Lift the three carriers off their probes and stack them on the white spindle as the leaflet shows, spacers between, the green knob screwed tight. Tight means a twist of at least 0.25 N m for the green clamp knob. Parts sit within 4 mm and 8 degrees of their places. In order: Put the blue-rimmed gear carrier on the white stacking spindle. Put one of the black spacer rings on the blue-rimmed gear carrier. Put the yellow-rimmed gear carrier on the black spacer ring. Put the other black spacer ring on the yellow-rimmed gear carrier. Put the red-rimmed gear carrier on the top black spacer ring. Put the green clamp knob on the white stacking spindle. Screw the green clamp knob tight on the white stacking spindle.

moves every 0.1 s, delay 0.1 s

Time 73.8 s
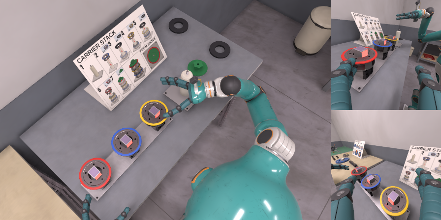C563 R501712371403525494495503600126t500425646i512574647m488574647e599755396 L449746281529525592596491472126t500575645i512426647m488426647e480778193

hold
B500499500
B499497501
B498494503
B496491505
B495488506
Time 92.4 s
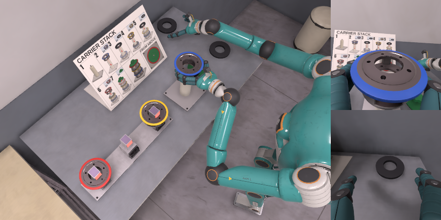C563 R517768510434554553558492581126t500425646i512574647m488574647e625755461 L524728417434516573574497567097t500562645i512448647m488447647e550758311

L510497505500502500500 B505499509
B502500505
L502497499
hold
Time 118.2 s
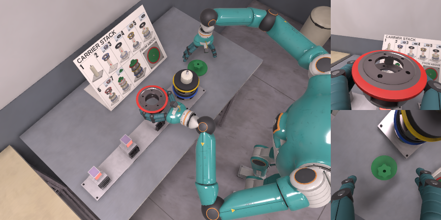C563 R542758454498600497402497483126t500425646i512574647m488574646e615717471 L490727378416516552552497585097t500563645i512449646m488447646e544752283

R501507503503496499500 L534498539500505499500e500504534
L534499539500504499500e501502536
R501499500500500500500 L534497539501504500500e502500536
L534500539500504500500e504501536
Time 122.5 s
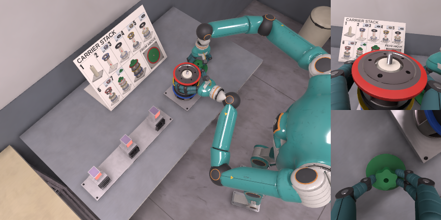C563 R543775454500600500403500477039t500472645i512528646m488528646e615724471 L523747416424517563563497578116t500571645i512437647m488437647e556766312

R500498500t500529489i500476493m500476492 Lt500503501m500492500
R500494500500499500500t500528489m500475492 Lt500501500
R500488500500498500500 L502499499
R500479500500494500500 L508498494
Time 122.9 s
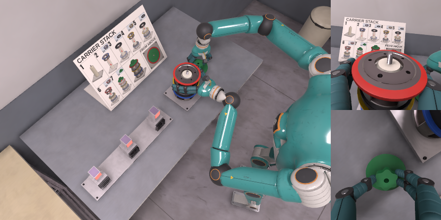C563 R543772454500600500403500476038t500472644i512528646m488528646e615723471 L524746416424517563563497578126t500575645i512426646m488426647e556766312

R500471499500490500500 L515496488
R499466498500487500500 L522494481e503505492
R499464498500485500500 L527493476500499500500e503506491
R499463496500483500500e495475497 L525493472e503507490
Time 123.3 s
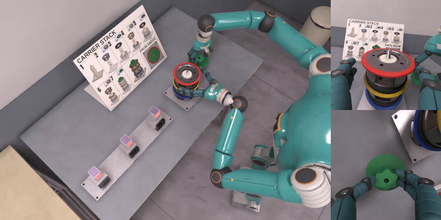C563 R542758454499600500409499458038t500472644i512527646m488528646e614716470 L533744408424517562563496578126t500575645i512426646m488426647e557769309

R498464494500483499500e495472496 L518492469500498500500e502506488
R497464493500483499500e494471494 L502491465500496500500e498503483
R495466490500483500500e494470492 L487490462500494500500e495499478
R494467487500483500500e493470490 L476491462500493500500e493497475
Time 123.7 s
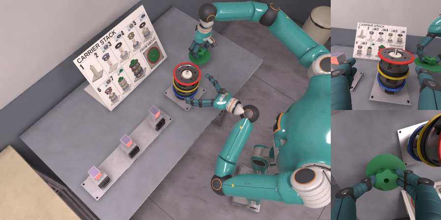C563 R541743450500600500424500435038t500472644i512527646m488528646e611703468 L534740393421518558559496581126t500575645i512426646m488426647e557770301

R493468484500483500500e491471487 L471490462500492500500e492495473
R491472481500483500500e488476485 L469491463500492500500e493494472
R489474477500483500500e486478482 L470490465500493500500e494493473
R487480474501483500500e484483480 L475493471500494500500e496494478
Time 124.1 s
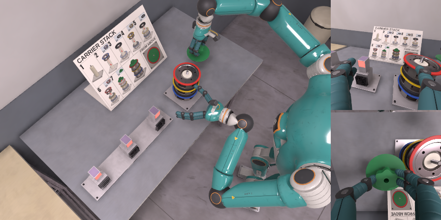C563 R537730442500600500444500417038t500472644i512527646m488528646e606692461 L521736376415518549549496587126t500575645i512426646m488426647e553768289

R486485471501483500500e483485479 L482495479500495500500e497496485
R486490469500484500500e483486478 L491497489
R485494468500484500500e484492478
R485498469500483500500e482498478
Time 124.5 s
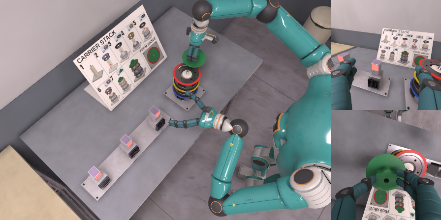C563 R530725428500600500467500406038t500472644i512527646m488528646e598687452 L516735370413518545545496589126t500575645i512426646m488426647e553766284

R485501470500484500500e483499478 L500500500
R488503475500487500500
R491500481500491501500
R496502491500495500500
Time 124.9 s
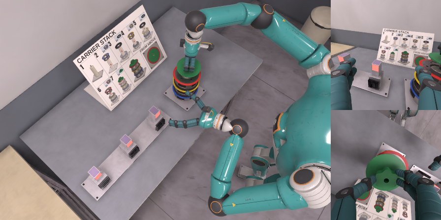C563 R525725417500600501486501401038t500472644i512527646m488528646e592687443 L516735370413518545545496589126t500575645i512426646m488426647e553767284

hold
R500500500
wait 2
R500503500
R499506501
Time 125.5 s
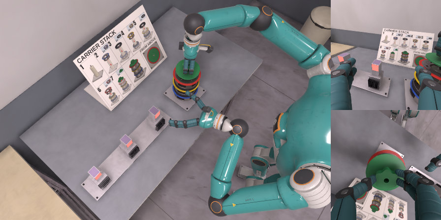C563 R525726417500600501488501401038t500472644i512527646m488528646e592687443 L516735370413518545545496589126t500575645i512426646m488426647e553767284

R499508501
R500509500
R500509500
R500509500
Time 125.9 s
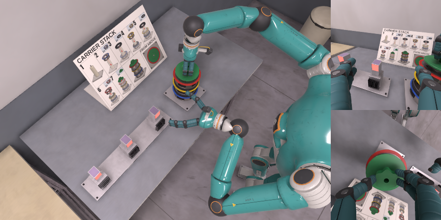C563 R524729417500600501488501401038t500472644i512527646m488528646e592689444 L516735370413518545545496589126t500575645i512426646m488426647e553767284

R500507500
R500505500
hold
R499503500500500500500
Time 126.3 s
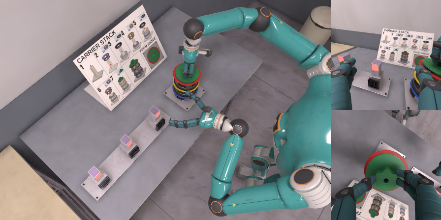C563 R525732417500600500488500401038t500472645i512527646m488527646e592690445 L516735370413518545545496589126t500575645i512426646m488426647e553767284

hold
hold
R499503500501521500500
R499503500501543500500 L499500500
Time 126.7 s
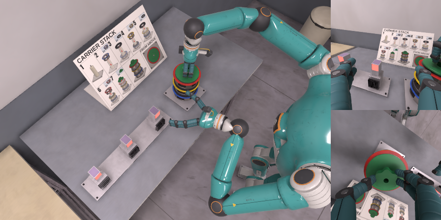C563 R525732417499600499488499401038t500472645i512527646m488527646e592690445 L516735370413518545545496589126t500575645i512426646m488426647e553767284

R499503501500550500500e500496499
R499503501500550500500
R500503501501550500500
R500503501500551499500e501496499
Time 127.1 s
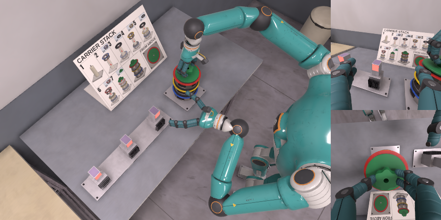C563 R524732416499600500421499438038t500472645i512527646m488527646e592689445 L516735370413518545545496589126t500575645i512426646m488426647e553767284

R500503501500551499500
R500503501500551500500
R500503501500551500500
R501503501500550499500e501496499
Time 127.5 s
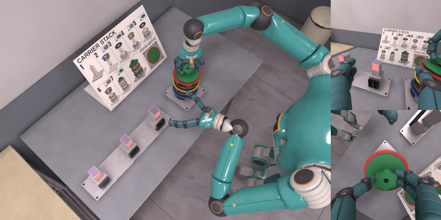C563 R524732416499600500400499501038t500472645i512527646m488527646e593688445 L516735370413518545545496589126t500575645i512426646m488426647e553767284

R501503501500550499500
R501503501500551499500t500527490i500476492
R501503501500551500500
R502503501500551500500e503495501
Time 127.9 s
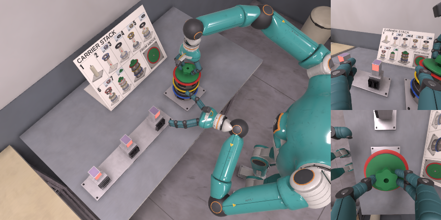C563 R524732416499600500435500576038t500472645i512527646m488527646e593686444 L516735370413518545545496589126t500575645i512426646m488426647e553767284

R502503501500551499500
R502503501500550499500
R502503500500550499500
R502503500500551500500e502496500
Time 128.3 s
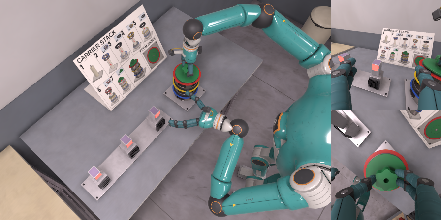C563 R524732417499600500496500600038t500472645i512527646m488527646e593684444 L516735370413518545545496589126t500575645i512426646m488426647e553766284

R502503500500551500500
R502503500499547500500
R502503499499529500500e501497501
R502503499500510499500
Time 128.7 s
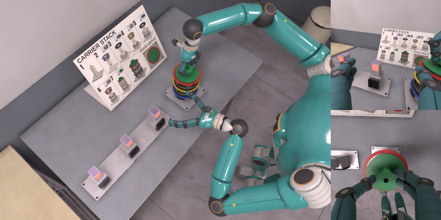C563 R524732417499600500569501573038t500472645i512527646m488527646e594682443 L516735370413518545545496589126t500575645i512426646m488426647e553766284

hold
hold
R500500500500500500500
hold
hold
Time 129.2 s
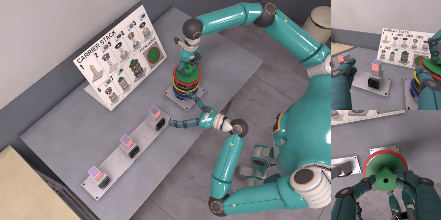C563 R524732417500600500571500570038t500472645i512527646m488527646e594682443 L516735370413518545545496589126t500575645i512426646m488426647e553766284

hold
R500500500
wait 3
Ri500478493m500477493
R501502499500502500500t500513496i500489497m500489497
R502503499500504500500t500499500i500500501m500500501
R502503499500504500500t500498500i500502500m500502500
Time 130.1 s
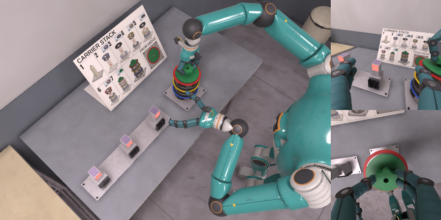C563 R524732417499600500573500568039t500471645i512527646m488527646e594682443 L516735370413518545545496589126t500575645i512426646m488426647e553766284

R501503499500503499500t500498500i500503500m500503500
R501503499t500497500i500504500m500504500
R501501499500495500500t500494500i500507500m500506500
R500500500500476500500i500507500m500506500
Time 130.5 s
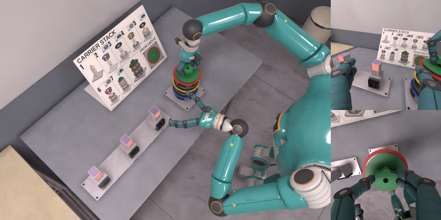C563 R524733417500600500575499566045t500468645i512530646m488530646e594682443 L516735370413518545545496589126t500575645i512426646m488426647e553766284

R500500501500457500500i500504500
R500500500500449500500
R499500500499448500500e498504501
R500500500500448499500
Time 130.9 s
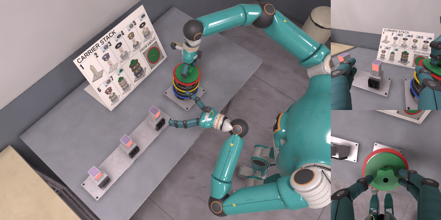C563 R524733417500600500520500598056t500463645i512536646m488536646e593685444 L516735370413518545545496589126t500575645i512426646m488426647e553767284

R500500500500448499500
R500500500500448500500e499503501
R500500500500448500500
R500500500500448500500
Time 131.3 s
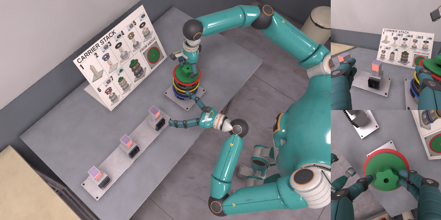C563 R524733417500600500452500588056t500463645i512536646m488536646e593686444 L516735370413518545545496589126t500575645i512426646m488426647e553766284

R500501500500448499500e499503500
R500500500500447499500
R500499500500447500500
R500500500500448500500
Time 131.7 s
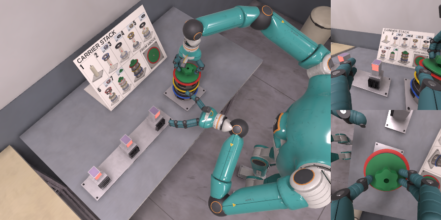C563 R524733417500600500401500517056t500463645i512536646m488536646e592688445 L516735370413518545545496589126t500575645i512426646m488426647e553767284

R500500500500448500500e499501500
R500501500500448499500
R500500500500448499500
R500501500500448500500
